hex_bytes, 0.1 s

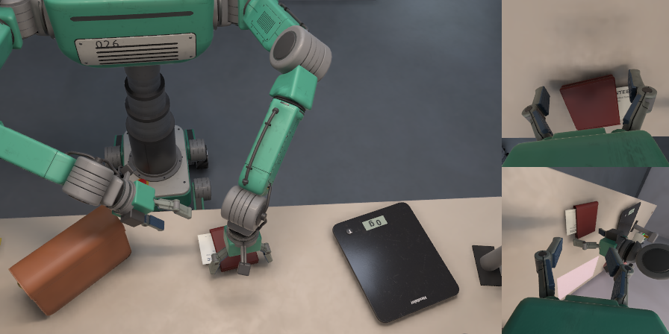R -90 1010 509, 68 73 3, 73 -68 3, 71. L 62 1137 462, 3 99 -15, -97 -1 -25, 113. Base. Camera 2060, 6 84 54, 100 -8 0

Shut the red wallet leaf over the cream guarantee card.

80080080080080080064480A801783807827801062800800800
